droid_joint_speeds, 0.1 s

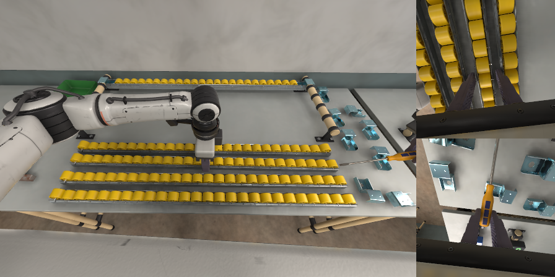R joints 66 80 -73 91 62 -88 101, 421 -611 95, 2 -40 -92, 100 3 1, 22. L joints 72 18 -89 98 73 -88 -8, 405 24 24, -1 0 -100, 100 3 -1, 47. Torso joints 385. Base. Head 3 54. Camera 143 4 524, 58 3 -81, 5 -100 0

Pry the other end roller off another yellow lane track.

[0.00, 0.00, 0.00, 0.00, 0.00, 0.00, 0.00, 1.00, 0.00, 0.00, 0.00, 0.00, 0.00, 0.00, 0.00, 0.64, 0.000, 0.000, 0.000, 0.00, 0.00, 0.00]
